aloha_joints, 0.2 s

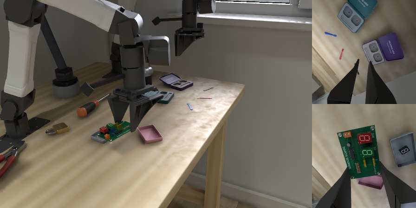R joints 16 17 96 64 95 -53, 392 -254 72, 7 -7 -100, -93 36 -9, 59. L joints 3 12 90 71 74 37, 375 211 140, 10 -29 -95, -52 80 -30, 20. Camera 733 -842 441, -36 83 -42, 92 39 -2
[0.052, 0.207, 1.568, 1.245, 1.287, 0.638, 0.27, 0.282, 0.301, 1.681, 1.112, 1.653, -0.916, 0.79]

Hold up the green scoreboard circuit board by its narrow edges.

[0.069, 0.170, 1.629, 1.203, 1.241, 0.756, 0.27, 0.340, 0.340, 1.614, 1.127, 1.652, -0.726, 0.65]
